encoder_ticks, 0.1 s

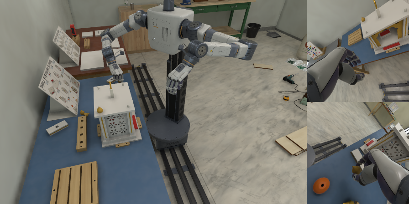R joints 37 56 -55 119 76 -59 -27, 422 -148 119, 2 -1 -100, 24 97 -1, 11, tips 14 29 124, 15 65 125, 7 45 63, -11 43 56, -22 42 51. L joints 67 84 -56 113 87 -66 9, 501 382 327, 0 0 -100, -94 34 0, 32, tips 15 -23 124, 21 -70 126, 4 -70 125, -13 -70 121, -27 -73 109. Torso joints 765. Base. Camera 1186 823 895, -59 -51 -63, -64 77 -1
2475,2685,1418,3399,2908,1382,1743,11,14,29,124,15,65,125,7,45,63,-11,43,56,-22,42,51,2816,3002,1415,3330,3035,1303,2149,32,15,-23,124,21,-70,126,4,-70,125,-13,-70,121,-27,-73,109,765,0,0,2048

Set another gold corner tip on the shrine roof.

2480,2680,1419,3397,2909,1376,1757,0,17,56,114,19,38,114,7,45,63,-10,43,56,-21,41,52,2815,3002,1415,3329,3036,1304,2148,32,15,-23,124,21,-70,126,4,-70,125,-13,-70,121,-27,-73,109,765,0,0,2048
